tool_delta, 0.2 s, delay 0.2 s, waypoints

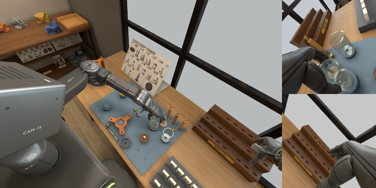R 427 485 128, 0 100 0, 66 0 75, 81, tips 13 -10 103, 18 89 104, 3 90 105, -11 90 102, -24 88 86. L 106 707 365, 0 100 0, -98 0 22, 51, tips 12 -9 104, 20 -72 105, 5 -72 105, -8 -34 51, -18 -33 46. Base. Camera 820, 2 78 62, 100 -3 0

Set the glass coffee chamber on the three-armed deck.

R500500500500500500500 L477534412500500490485t502478497i499511500m500510498r500500497l500500499 B500500500
